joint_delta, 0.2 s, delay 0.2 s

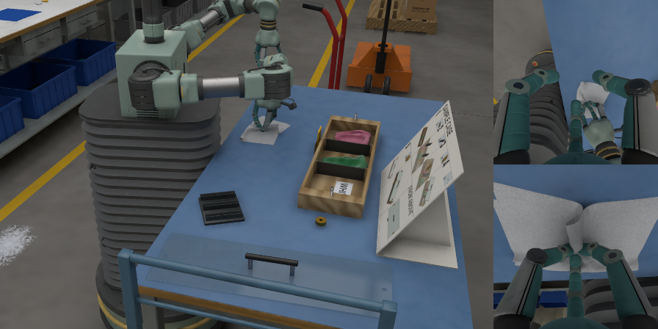R joints 94 -1 -98 94 -105 93 23, 373 112 16, -17 5 -98, -72 -69 9, 3, tips 0 -10 146, 8 7 146, -8 4 148. L joints 114 64 -92 122 -115 126 28, 377 318 170, 0 0 -100, 97 24 0, 55, tips 0 36 146, 31 -18 147, -31 -17 146. Torso joints 267. Base. Camera 405 -1612 831, -4 87 -49, 100 6 1

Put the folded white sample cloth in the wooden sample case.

R522502514502517517494537t500529480i468480469m539478464 L501500501501500501501501t500500500i501499499m500500500 B500500500
